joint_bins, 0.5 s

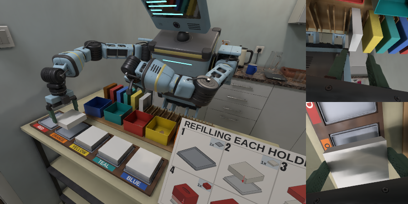R joints 121 48 -109 68 -78 77 107, 599 -408 897, 0 4 -100, -100 0 0, 107. L joints 107 -5 -77 81 118 -93 87, 322 -140 1005, -61 -18 -77, 3 -98 20, 38. Torso joints 417. Base. Camera 948 252 1339, -78 -38 -49, -47 88 5

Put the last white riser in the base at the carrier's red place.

120 125 126 125 123 120 129 240 115 104 107 113 130 120 144 88 128 128 128 128
